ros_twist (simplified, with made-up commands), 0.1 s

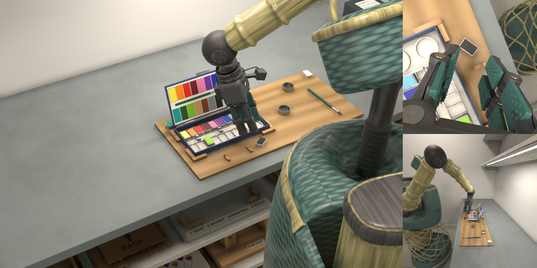R 521 66 846, -13 -31 -94, -91 40 -1, 38. Camera -638 466 1827, 75 -18 -64, -23 -97 -1

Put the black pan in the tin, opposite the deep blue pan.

twist: {linear: {x: -0.024, y: -0.074, z: -0.008}, angular: {x: 0.00, y: -0.01, z: -0.65}}
gripper: {position: 0.038}
